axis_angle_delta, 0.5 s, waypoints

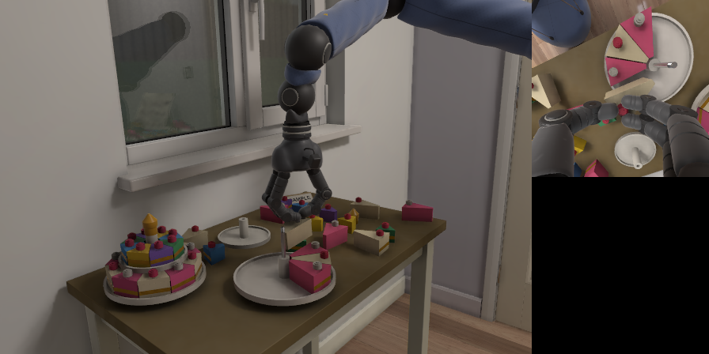R 742 -92 115, 1 1 -100, 84 54 1, 4, tips 0 -14 158, 15 11 160, -15 13 160. Base. Camera 595 790 441, 23 -94 -25, -97 -23 -4

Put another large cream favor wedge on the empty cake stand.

position: -0.1 1.0 -3.8; rotation: 0.60 -0.47 0.65 6.4; gripper: 0.0; thumb: 0.0 0.3 -0.1; index: 0.0 -0.2 -0.1; middle: 0.0 -0.4 -0.2
base: 0.0 0.0 0.0
